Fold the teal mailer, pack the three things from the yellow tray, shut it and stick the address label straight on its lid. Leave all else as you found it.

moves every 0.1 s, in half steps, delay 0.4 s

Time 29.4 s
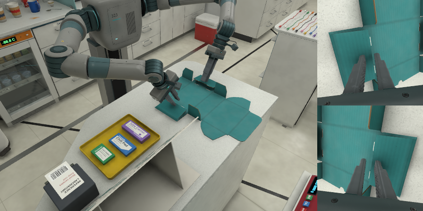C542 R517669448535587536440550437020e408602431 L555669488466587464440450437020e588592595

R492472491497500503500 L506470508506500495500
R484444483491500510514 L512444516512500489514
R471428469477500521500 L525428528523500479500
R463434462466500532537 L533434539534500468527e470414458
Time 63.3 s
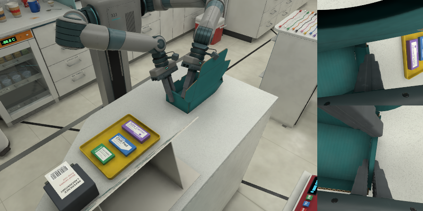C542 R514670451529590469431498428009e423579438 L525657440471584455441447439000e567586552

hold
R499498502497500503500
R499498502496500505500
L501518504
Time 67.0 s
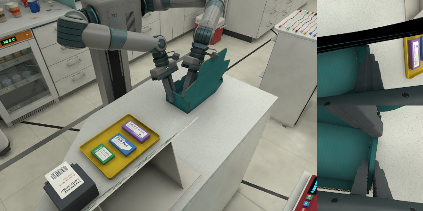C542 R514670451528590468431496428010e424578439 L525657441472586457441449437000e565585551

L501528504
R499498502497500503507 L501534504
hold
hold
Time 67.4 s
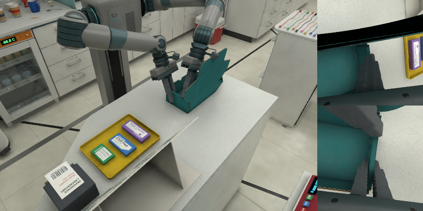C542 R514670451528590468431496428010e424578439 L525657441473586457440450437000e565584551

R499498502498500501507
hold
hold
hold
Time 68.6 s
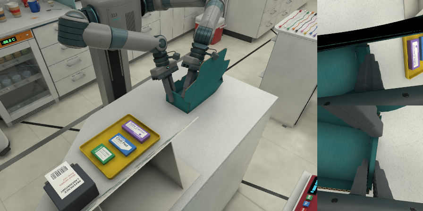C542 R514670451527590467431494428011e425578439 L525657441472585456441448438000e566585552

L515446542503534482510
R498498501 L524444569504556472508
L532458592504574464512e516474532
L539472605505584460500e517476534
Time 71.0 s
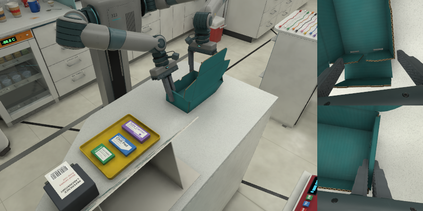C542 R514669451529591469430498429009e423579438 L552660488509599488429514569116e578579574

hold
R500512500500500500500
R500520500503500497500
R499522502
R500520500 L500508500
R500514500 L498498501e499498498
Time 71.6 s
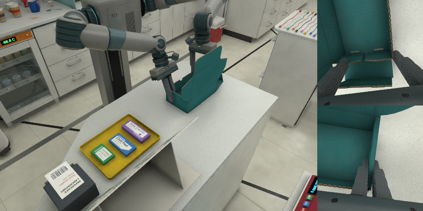C542 R514670451529590469430498429009e423579438 L552661488508599489430514570102e578580573

R500506500 L494482505501498504508e497486503
R500504500 L490446512500492508500
R499504502 L488412519496480513500
R498504506 L489402530489460524500
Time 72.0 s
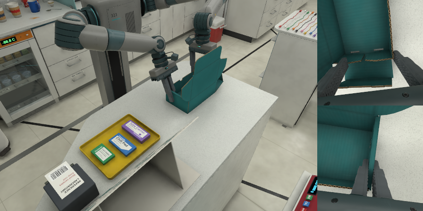C542 R514670451530590470430500429009e422580438 L552661488508599489430514570102e578580573

R497504512 L493414540484442535495
R493504523e510496503 L494428550479428544500e536498614
R488504536 L493438560476422547497e537506633
R485504546 L494450571475418549500e536518650
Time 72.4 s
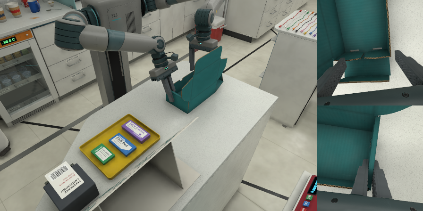C542 R514670451530590470430500429009e422580438 L551655489505599488427512567110e578576576

R480504555 L496468580475418551500e532534663
R480504557 L500492585475418551500
R479504558 L504512587475418551500
R482504555 L509526586475420551500
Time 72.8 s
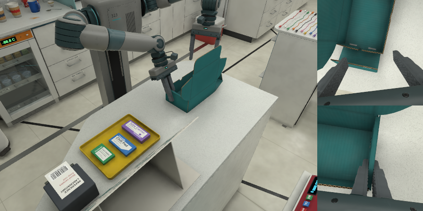C542 R514670453530590470430500429009e422579438 L550643496491597478407500537102e582574592

R484504549 L514532581477420552503
R486504540 L519532572477420552500
R488504528 L523534559475420549500
R491504518 L521542535479426544500e479556602
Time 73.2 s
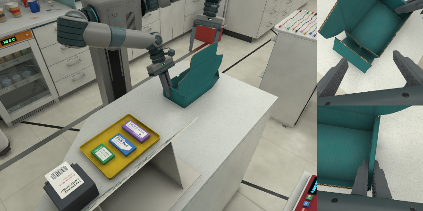C542 R511670461530590470430500429009e424577439 L551640508481589458403476495102e587580619

L512554508481438538503
L495574467488460526500
R498504501 L475586435494478515500
L465562427496492507500
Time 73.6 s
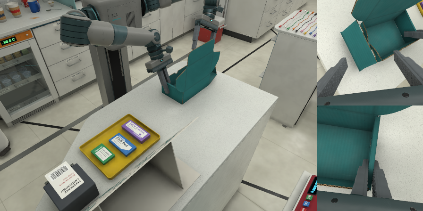C542 R509670467530590470430500429009e426577440 L554645520481576438424449460105e586593644

L459522438494498505500
L465488457493500504500
L469472470492500506500
L472466473491500510500
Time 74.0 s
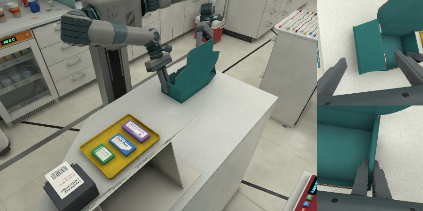C542 R509670468530590470430500429009e426577440 L555655518487568428447434447108e586599647

L470464473488500511497
L469468470486500513500
L467474470486500513494e505506483
L469486470488500511500
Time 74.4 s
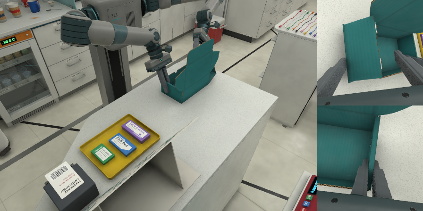C542 R509670468530590470430500429009e427577440 L550657510486566426449431448108e588601638

L474498476492500506490
L483514487500500500500
L495526496509500490478
L501532502521500479500
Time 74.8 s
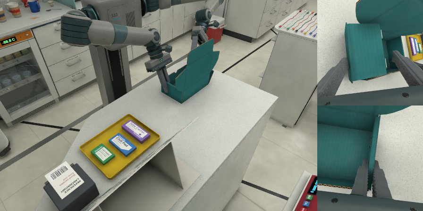C542 R509670468530590470430500429009e427577440 L545653505482560422454425453101e589601636

L498530501529500471486
L498530499538500463500e502442399
L494526498543500460493
L496528499546500455500
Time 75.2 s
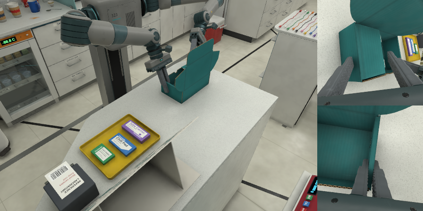C542 R509670468530590470429500429009e426577440 L543654503482559421455424453069e590602633

L498528501549500454493
L503530505549500452500e469420347
L503530505549500454492
L507530506543500458500
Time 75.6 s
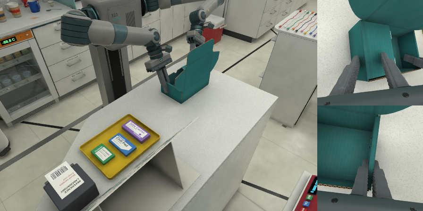C542 R509670468530590469429499429009e427577440 L543659503494574433443442442048e590595620

L505534506537500465494
L506532508528500475500
L504530507517500484496
L507520510
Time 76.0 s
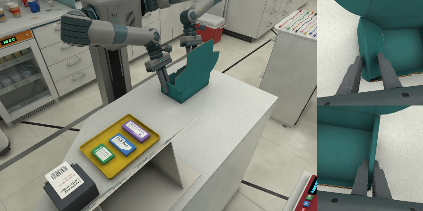C542 R508670468530590469429499429009e427577440 L543663504512587451433471432035e586583598

L511514513503500497482
L511512513502500499500
L511510513504500499490
L509510511507500498490
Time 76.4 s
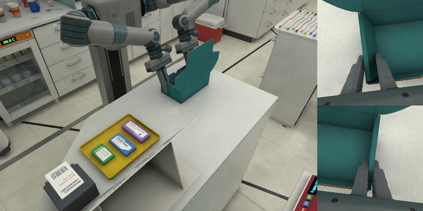C542 R508670468530590470429500429009e427577440 L544668504529591469430498429025e581578582

L507510510507498496490
L507510510506498495490
hold
hold
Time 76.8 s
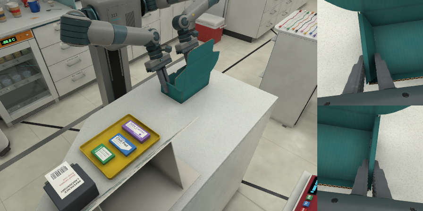C542 R508670468530591470429500429009e427577440 L544668504529590468430497429021e581579583

hold
hold
hold
L502504501510500495500
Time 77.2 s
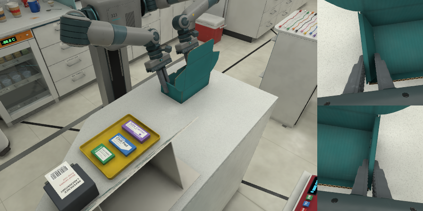C542 R508670468530591470429500429009e427577440 L545668505529590468430497429020e581579583

L498500493513500491510
L499510489517500486507
L501520488520498483512
L504524493515498484500
L507522496512500489500
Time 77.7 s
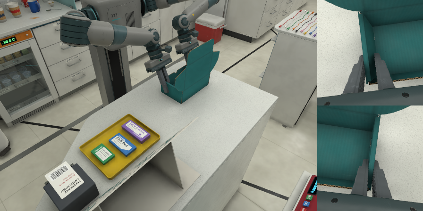C542 R508670468530591470429500429009e427577440 L545668505529590469430498429020e581579583

L509514505506500493500
L512508510503500497492e499498498
L513502514
L515500515500500500490
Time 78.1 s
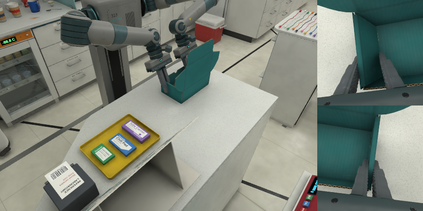C542 R509670468530591470429500429009e427577440 L545671503536590477430510429041e577578574

L513498512498500501490
L508498509494498507490
L505496506491498510490
L501496502491498510490
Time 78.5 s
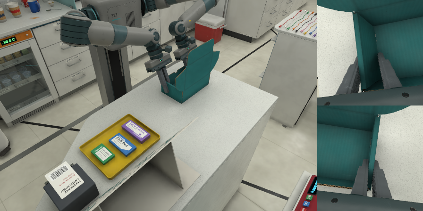C542 R509670468530591470430500429009e427577440 L546672503537590477430511429032e577577573

L499496502492500506491
L499496502495500503493
L499498502500500500495
hold
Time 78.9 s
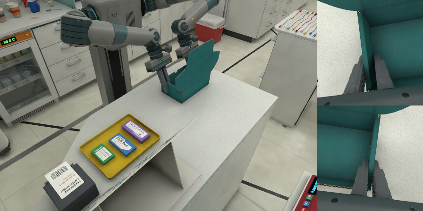C542 R509670468530591470429500429009e427577440 L547672504533591474430505429014e579578578

L500498500
hold
hold
R498500501
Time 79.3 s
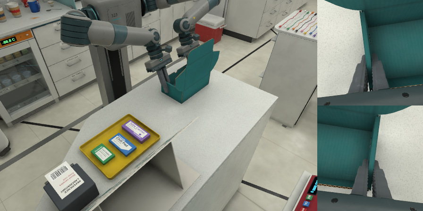C542 R509670468530591470430500429009e427577440 L547671504531591471430501429009e581579581

R498494501500500500515
R498466501
R498432501500500500523e483456510
R499400502e475436516 L499498502503498497500
R505386506502498501500e474432519
R534396518513498498500e487452515 L499500504
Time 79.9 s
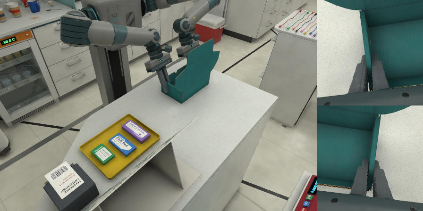C542 R509670468530591470429500429024e427577440 L547671504531591471429502429009e581579581

R572414533526496495485
R601434548536494492500
R614452558540494491473
R618476567543494489500
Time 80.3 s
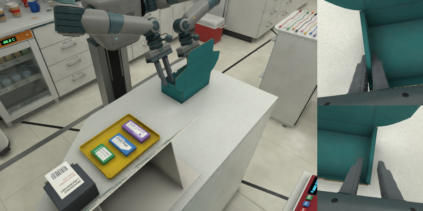C542 R509655469530591471430501429033e423569442 L547671504531591472430502429009e580579581

R618498574545494488495e569560505
R619516578545494488500
R619524580545494488500
R620528582543494487500
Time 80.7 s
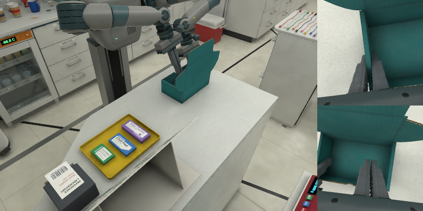C542 R524645475534593489432516429003e426567443 L547671504531591472430502429009e581579581

R613530576541494489500
R581536557529496492500
R547540532518498495500
R517530513
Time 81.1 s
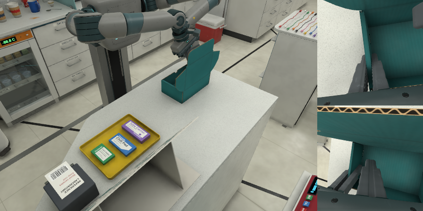C542 R543647487539591512435537433000e438577444 L547671504531591472430502429009e581579581

R503518505
hold
hold
hold
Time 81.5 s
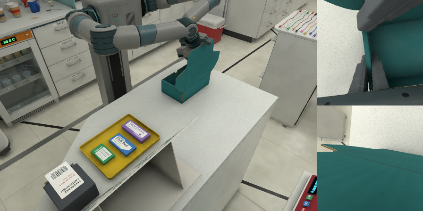C542 R556653495542587527438549438000e448589447 L547671504531591472430502429009e581579581

hold
hold
hold
R494496500
hold
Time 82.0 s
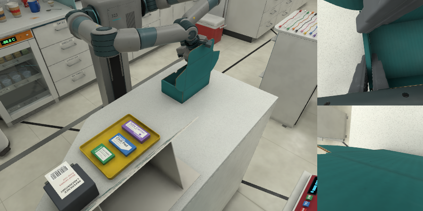C542 R556655496542586528439550439000e448592446 L547671505531591472430502429009e581579581

hold
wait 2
R498510499
R496522499e501512498
R496532499e502514499
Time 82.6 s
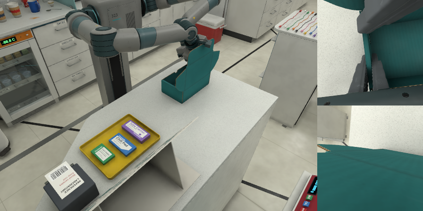C542 R556654496542586528439550439000e448591446 L547671505531591472430502429009e581579581

R496534499
R494540498 L500496500
R492544498
R493546496 L500496500503500497507
hold
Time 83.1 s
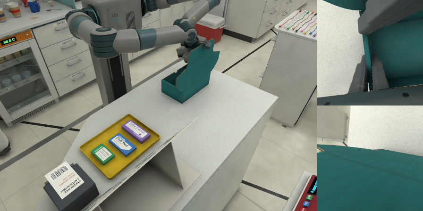C542 R556656496543586528439551439000e448592446 L547672505531591472430502429009e581579581

L500496500503500497507
R494538498
R494524498
R496510501
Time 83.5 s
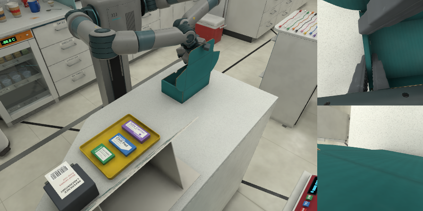C542 R556657496545585529440553440000e447593445 L547672505531591472430502429009e581580581

R496506501
hold
hold
hold
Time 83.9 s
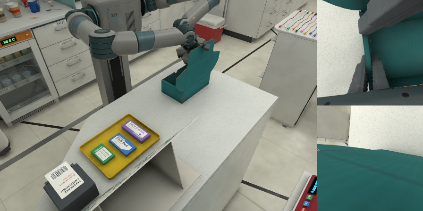C542 R556657496545585530440553440000e447594445 L547672505531591472430502429009e581580580

R496500501 L500492500503500497490
R492490500 L500486500503500497514
R465466486497498503500 L500458500
R429444471494498505510 L498428499501498498524
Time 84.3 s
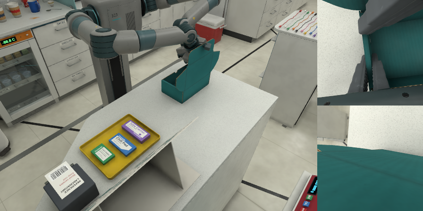C542 R556657495543586528439551439000e448593446 L547672505531591472430502429009e580579580

R392436456493498509506 L498400501e485438523
R366442447490498512504 L497384503500500500500
R351456440489498516500e392454465 L508378517502500507500
R346466435489498518507e387460467 L523382529505502518500
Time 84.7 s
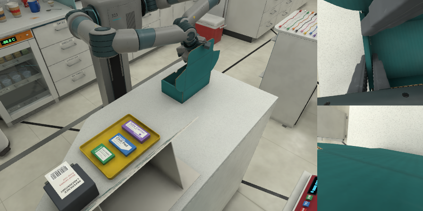C542 R554655494542586528439550439000e447591445 L548669504532591473430503429027e580578580

R351474424488498519500e387466472 L535398545510504538500
R358482413488498519507e391480475 L540414555513506558490
R367492399488498519500e396492478 L542424562513506570500
R371498390488498519507e399500481 L541432560512506572485
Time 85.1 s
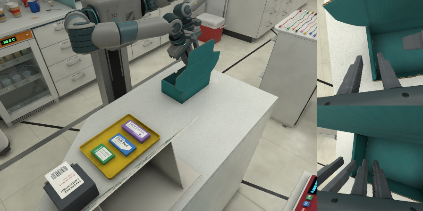C542 R537647487538589524437544436010e432584440 L548654505532591473430503429033e578568586

R374502382488498519500e402500486 L529448544509506555500
R379504378488498519507 L514468525505504533500
R390510368488498519500
R405518360488498519507
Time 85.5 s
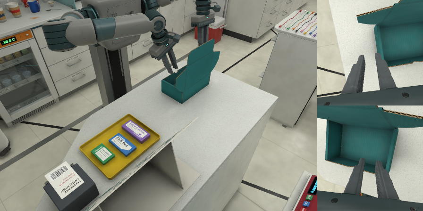C542 R512643473528594518434533433031e414579436 L555638514502598480430487430014e582568605

R418522351486498519500e458516494
R427526348486498519508e470514496 L499500502500500500497
R430528347487498517500e480514496 L499500502500500500497
R430528345487498517507e488514497
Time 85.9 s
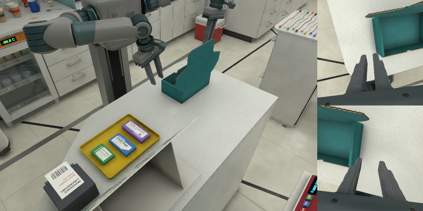C542 R494644453519597512432522430045e398580434 L558632518483597483432476431014e585573613

R430528345487498517500
R432526351487500517508
R450520392490500514500
hold
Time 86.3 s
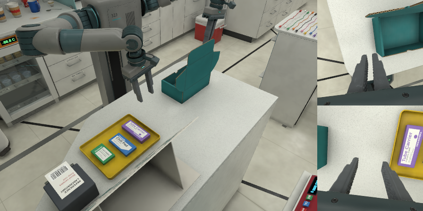C542 R482648430510599507431511429060e391582433 L558633518483597483432476431011e585573613

hold
R496498493
hold
hold
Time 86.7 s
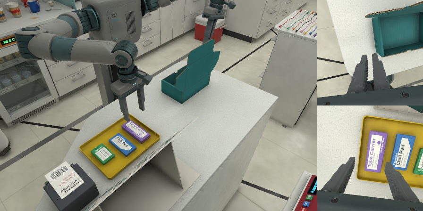C542 R473652409502600502431502428068e390585432 L558633518483597483432476431011e585573613

hold
hold
hold
hold
R501498504
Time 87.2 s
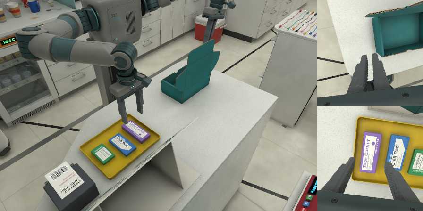C542 R472653407500600500431500428068e390585432 L558633518483597483432476431011e585573613

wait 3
R499498502
hold
hold
R501538498
R501578496
R501604496
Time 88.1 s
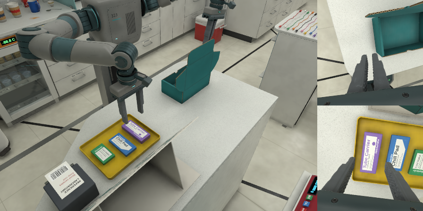C542 R472653407500600500431500428068e390585432 L558633518483597483432476431011e585573613

R501604498e510542493
R500584500e510534495
R499562502
R499536502 L499498504
hold
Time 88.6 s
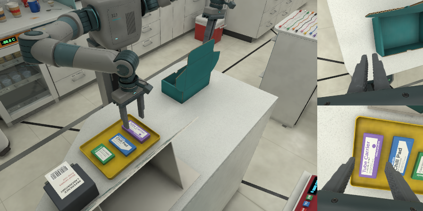C542 R473662407500600500431500428068e391589431 L558633518483597483432476431011e585573613

hold
hold
hold
R498498501500500500480
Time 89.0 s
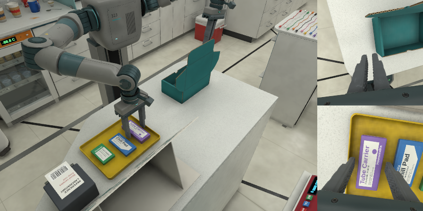C542 R473673406500600500431500428068e392594431 L558633518483597483432476431011e585573613

hold
hold
hold
R499490502500500500490
